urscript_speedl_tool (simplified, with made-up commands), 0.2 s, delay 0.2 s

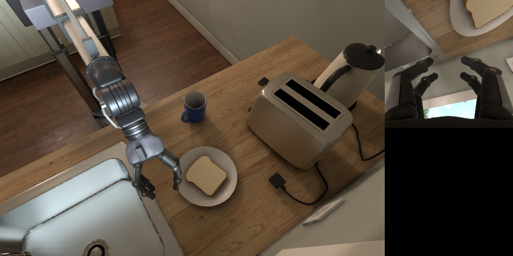R -82 573 161, 36 69 -63, 93 -22 29, 53, tips 18 -37 147, 18 32 147, -18 32 147, -18 -32 147. Camera 711, -1 86 50, 100 1 0

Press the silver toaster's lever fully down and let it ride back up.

speedl(in_tool([0.036, 0.218, -0.096, -0.41, -0.32, 0.46]), a=5)
rq_move(163)
set_thumb([0.000, -0.029, 0.011])
set_index([0.000, 0.090, 0.024])
set_middle([0.000, 0.090, 0.024])
set_ring([0.000, -0.090, 0.024])
